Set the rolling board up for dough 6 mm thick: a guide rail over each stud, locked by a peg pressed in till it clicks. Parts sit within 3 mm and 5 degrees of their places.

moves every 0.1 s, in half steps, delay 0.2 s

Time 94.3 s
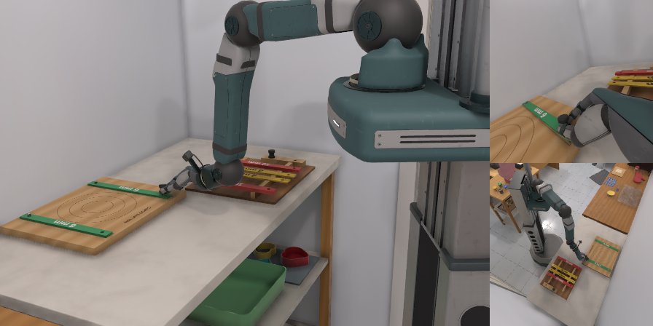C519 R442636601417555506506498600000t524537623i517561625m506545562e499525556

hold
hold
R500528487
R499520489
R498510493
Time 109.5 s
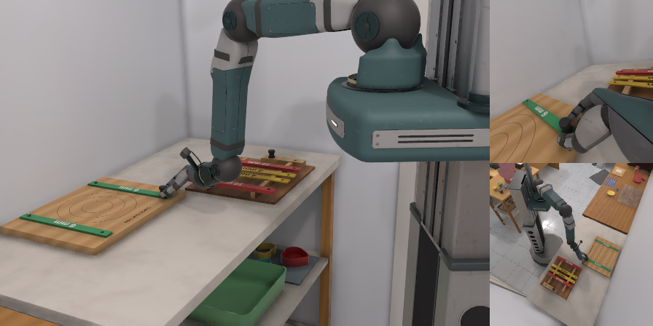C519 R442636600418557504505500600015t515526624i516568625m506544575e498522556

Rt500503500
Rt500504500i500496500
Ri500496500
Rt500503500i500496500
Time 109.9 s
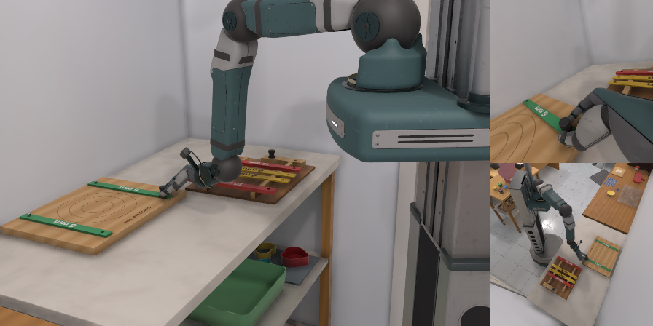C519 R442636600418557504505500600008t515530624i516564625m506544575e498522556

Rt499500500i500499500
Rt500505498i500495498m500500498
Rt500508498i501493498m500500497
Ri501493498m500500497
Ri501493498m500500497
Rt500507498m500500497
Rm500500497
Ri501493498m500500497
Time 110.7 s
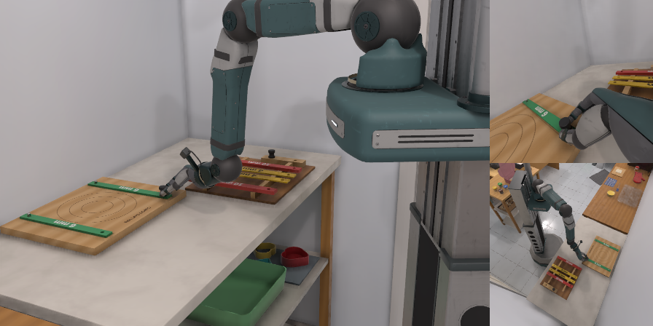C519 R442636600418557504505500600004t516533624i516560625m506544571e498522556

hold
R500498500m500500497
R500496500
Rm500500497
hold
Rt501509497i501491497m500500497
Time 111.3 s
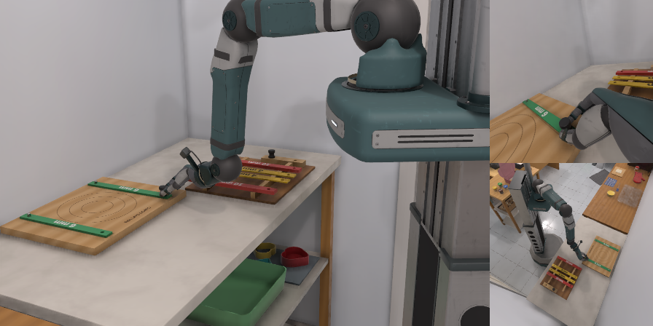C519 R442636600418557504505500600004t515533624i516560625m506544566e498522556

Rt501511497i501489497m500501498
Rt501509498i501491498
R501500498t501503499i501497499m500500501
R501502498t500499500i500502500
R500504500t500496500i500504500
R503502500t500495500i500505500
R513494500t500490500i500510500m500498503
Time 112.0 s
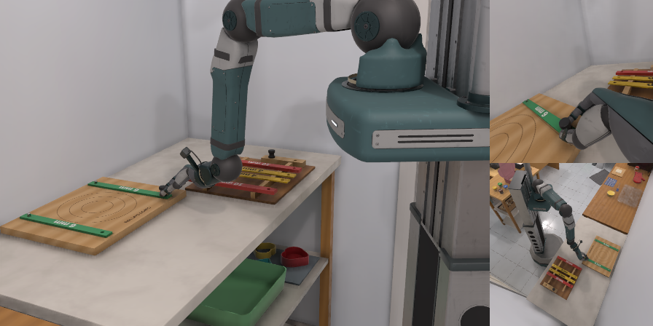C519 R442636600418557504505500600005t515533624i516561625m506545564e498522556

R524484501500504500500m500498505
R540464511500506500500t500495500i499505500m500499507
R553448526500510500500m500500506
R563446552500516500500m500501505
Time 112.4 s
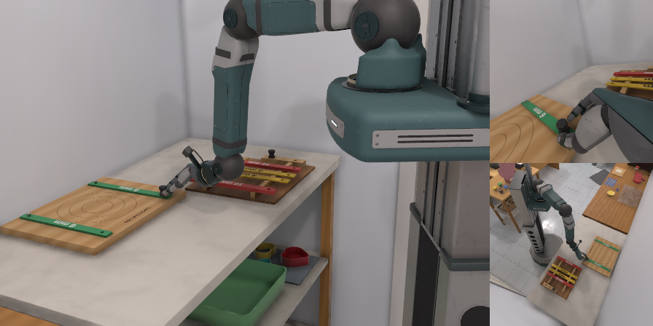C519 R444634600418557505507500600017t515524624i516570625m506543567e499520556

R573454572500520500500m500500502
R579468587500522500500m500501502
R583478592500522500500
R583484595502522501500
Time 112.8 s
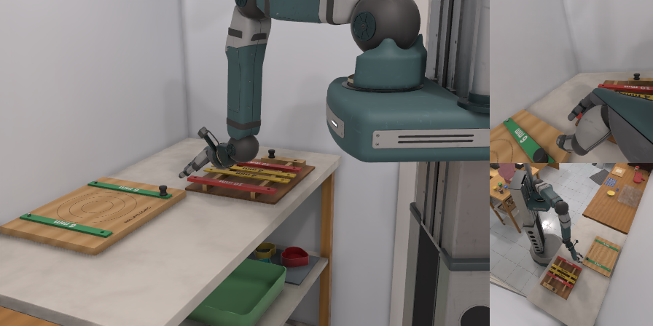C519 R457624611419557514517500599019t515523624i515571625m506543573e507510562

R584490594502522501500
R587496593500522500500
R587498593500522500500
R587498593500520500500
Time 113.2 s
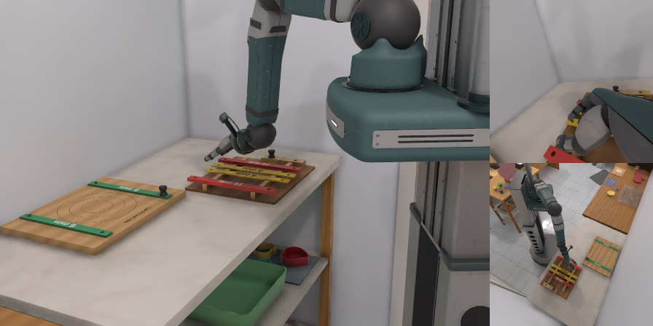C519 R474620631422557527533500594020t515523624i515571625m506544574e518508569

R590500593500520500500
R591504591502520501500
R589508590502520501500
R588510586500518500500
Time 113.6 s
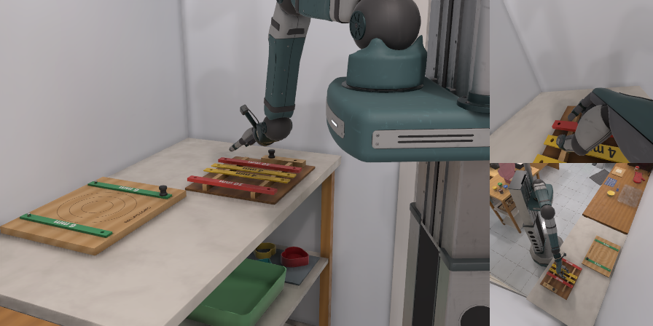C519 R494620654428557540548500588020t515523624i515571625m506544574e532513575

R581512578500516500500
R568520563501512498500
R551526548501508498500
R532526527500506500500
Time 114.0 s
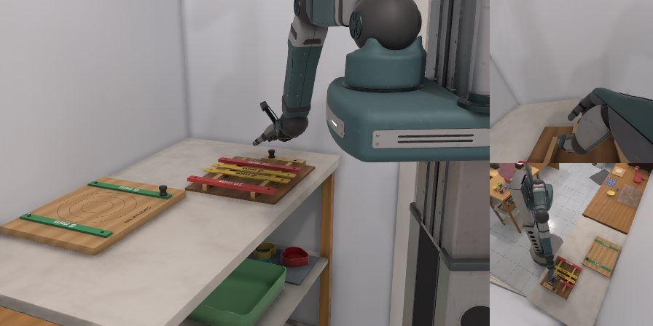C519 R511623671433556548558501581020t515523624i515571625m506544574e541521578

R519522512
R508514503
hold
hold
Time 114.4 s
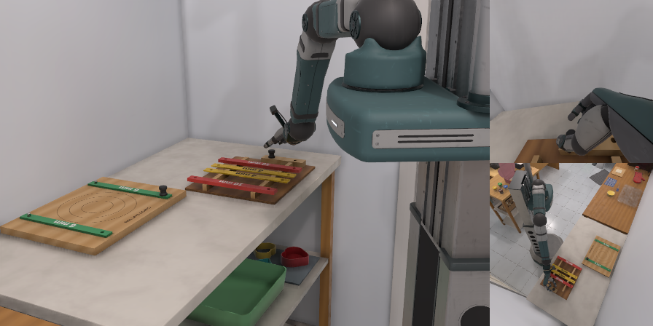C519 R516627677434556550561500579020t515523624i515571625m506544574e543527578

hold
R502508501
R502518501
R503528500
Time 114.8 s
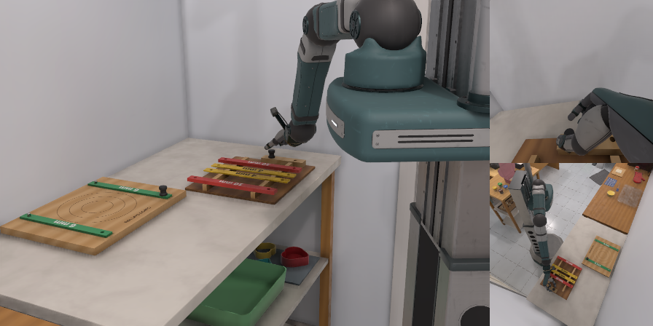C519 R516628677434556551561500579020t515523624i515571625m506544574e543528578

R503532500t500504500i500495500
R501528498
R500516500i500495500
R500508500t500503500i500495500
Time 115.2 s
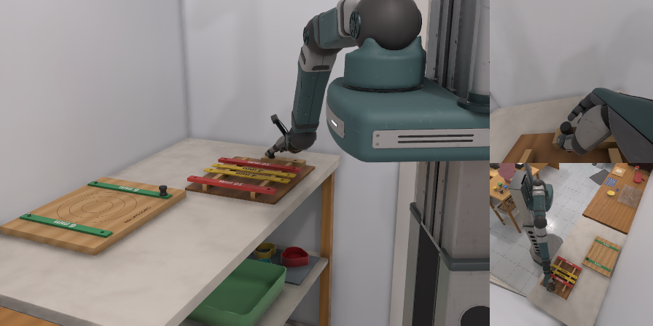C519 R517634677435556551561500579017t515524624i515569625m506544574e544534578

Rt500503500i500495500
Rt500503500i501495500
Rt500503500i501495500
Rt500503500i501495500
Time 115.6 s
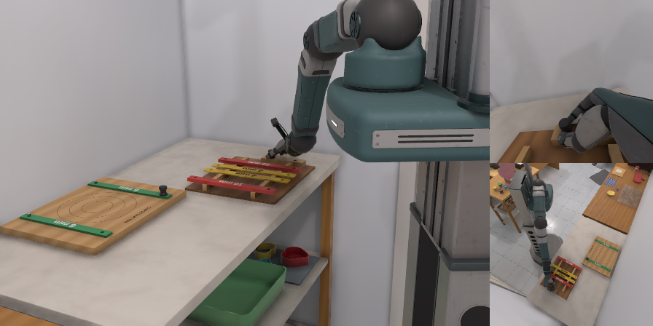C519 R517636677435556551561500579010t515528624i515563626m506544574e544537577

Rt500503500i500495500
Rt500501500
Rt500504499i500495498m500500499
Rt501509497i502490496m500500497
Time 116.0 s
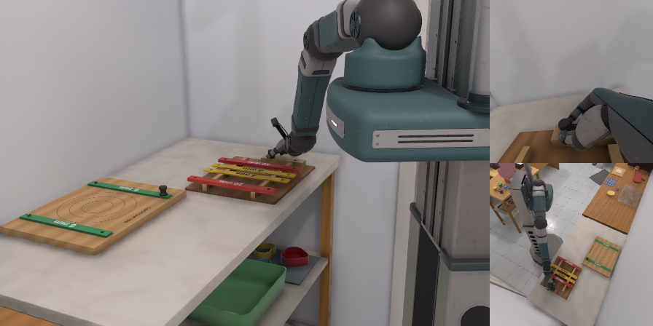C519 R517636677435556551561500579006t515530624i516559626m506544574e544537577

R500488500t501513496i502487495
R500472497m500500497
R491452488500498500500t500507499i501493498m500500497
R480440474500496500500m500500497
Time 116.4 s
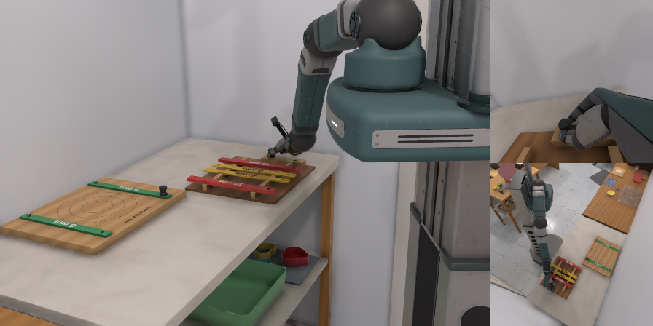C519 R517634677435556551561500579004t516532624i516557625m506544572e544536577

R457444448500492500500t501508498i501492497m500500497
R436456422500488500500t502510497i502490496m500500497
R425472408500484500500t502512496i502488495m500500497
R420482402500482500500t501514495i502487495m500500497
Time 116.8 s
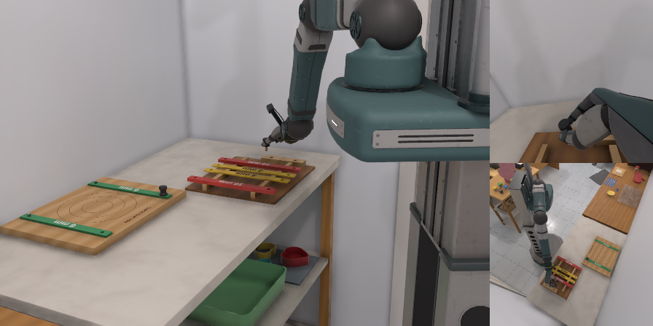C519 R509622666432556547557500582004t515531624i516557625m507544568e539517578

R416488399500482500500t501516495i502485495m500500497
R415492398500480500500t502517495i503484494m500500497
R415496398500480500500m500501498
R415496398500480500500i503483493
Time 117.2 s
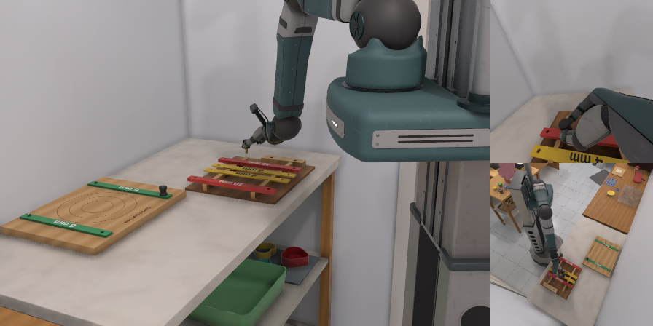C519 R493619645427556538546500589004t515532624i516557625m507544564e529508574

R415498398499478502500
R415498401499478502500
R415500401500476500500
R415500398500476500500
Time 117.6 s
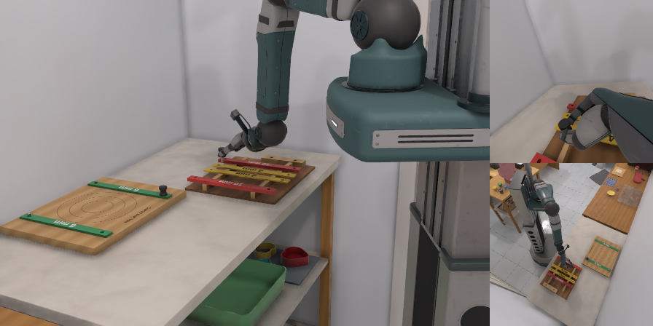C519 R478618626422556528534500594004t515532624i516557625m507545563e521505570

R416500399500476500500
R416500399499476502500
R418502398499474502500
R418502398500474500500t501514496i502486495
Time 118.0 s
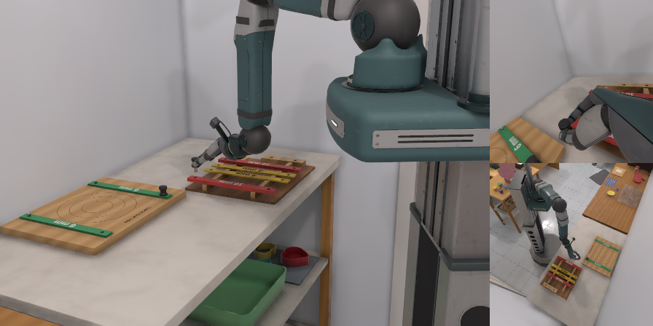C519 R462618605419557514517500598004t515532624i516557625m507545563e509504562

R418504398500474500500t502516495i503484494
R416504399500474500500t501514496i502486495
R416504399499474502500t502516495i503484494
R418506398499474502500t501514495i502486494
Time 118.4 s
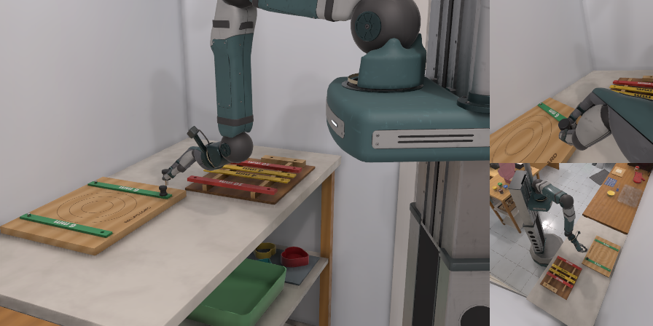C519 R445619583417556499499500600004t515532624i516557625m507545563e497504552

R419510399500474500500t502516495i503484494
R421512403500476500500t502517494i503483493
R429514412500478500500
R439518422500482500500
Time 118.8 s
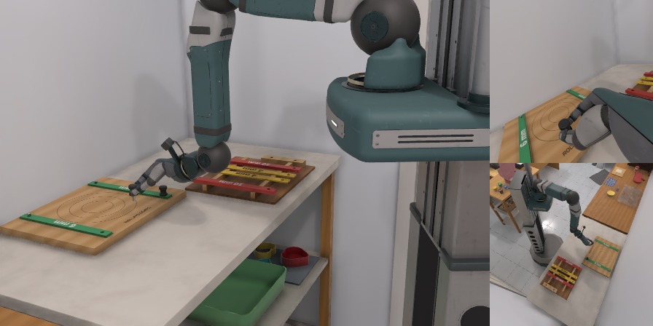C519 R428621562419556484480500598004t515532624i516557625m507545563e487506539

R454524439500486500500
R466528456500490500500t501515495i502485494
R480528474500494500500t501513496i502487495
R490522490t500507498i501492497m500500499
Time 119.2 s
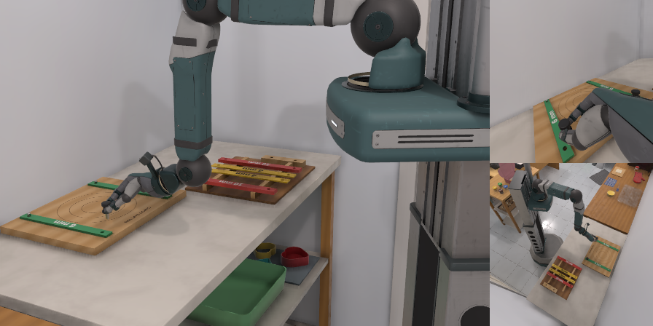C519 R417625547422556474468500595004t515532624i516557625m507545563e481510529

R498514496i501493498
hold
Rt501507498
hold
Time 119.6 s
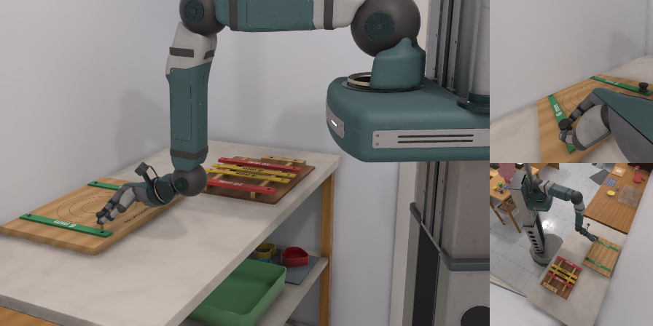C519 R415629544422556472466500594005t515532624i516558625m507545562e479515527

hold
R498504503
R498506503
R499508504
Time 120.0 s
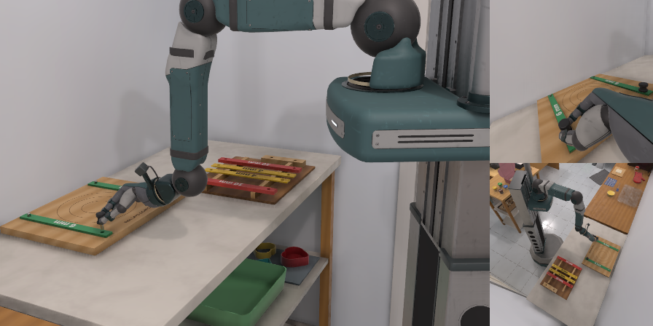C519 R415630544422556472466500594005t515532624i516558626m507545562e479516527

R500508503
R500508500
R500508500
R500506503
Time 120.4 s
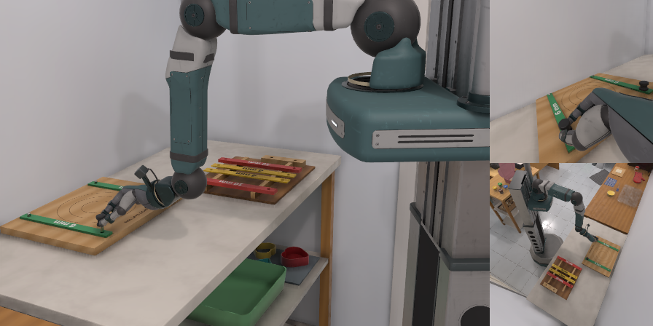C519 R414631545422556472466500594005t515532624i516558626m507545562e479517527

R500504503
R500506503
R502510501
hold
